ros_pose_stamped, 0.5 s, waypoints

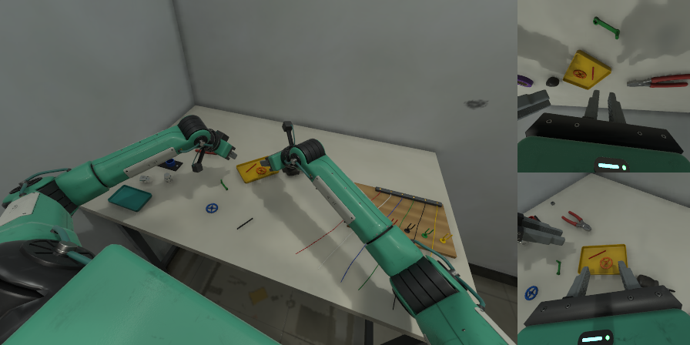R 669 271 929, 38 66 -65, 87 -49 0, 55. L 632 412 927, 60 -12 -79, 20 98 0, 18. Camera 128 40 1449, 63 32 -70, 46 -89 0
right_pose: {position: {x: 0.6686, y: 0.2706, z: 0.9288}, orientation: {x: -0.785, y: -0.457, z: -0.361, w: 0.210}}
right_gripper: {position: 0.0545}
left_pose: {position: {x: 0.6324, y: 0.4123, z: 0.9271}, orientation: {x: 0.094, y: 0.942, z: -0.030, w: 0.321}}
left_gripper: {position: 0.0175}

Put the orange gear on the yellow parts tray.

right_pose: {position: {x: 0.6623, y: 0.2598, z: 0.9336}, orientation: {x: -0.785, y: -0.458, z: -0.359, w: 0.211}}
left_pose: {position: {x: 0.6324, y: 0.4125, z: 0.9269}, orientation: {x: 0.094, y: 0.942, z: -0.030, w: 0.321}}
